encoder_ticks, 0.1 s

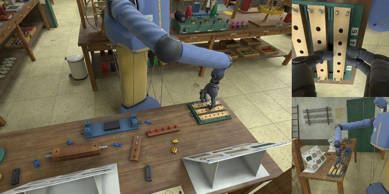R joints 88 12 -111 94 -69 -5 16, 712 75 32, 1 0 -100, -92 40 -1, 34, tips 0 -30 158, 15 27 160, -15 27 160. Torso joints 760. Base. Camera 1098 -800 880, -57 45 -68, 60 80 2
3045,2180,787,3114,1263,1996,2225,34,0,-30,158,15,27,160,-15,27,160,760,0,0,2048

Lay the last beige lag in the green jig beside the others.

3048,2182,790,3117,1260,2000,2226,38,0,-34,160,15,26,160,-15,26,160,760,0,0,2048
